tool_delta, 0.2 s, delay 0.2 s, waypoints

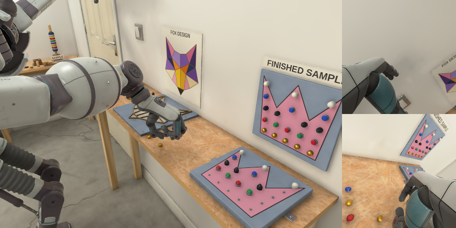R -27 454 697, 1 100 -1, 97 -1 -23, 7, tips 24 39 133, 26 78 135, 9 54 93. L -285 0 1247, 30 93 19, -83 36 -42, 119, tips 22 14 152, 30 -130 154, 6 -130 154. Base. Camera 1346, -1 46 89, 100 3 0

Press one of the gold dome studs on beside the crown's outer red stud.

R517475505501500499500t500501500i500500500m500500500 L500500500498500500500 B500500500
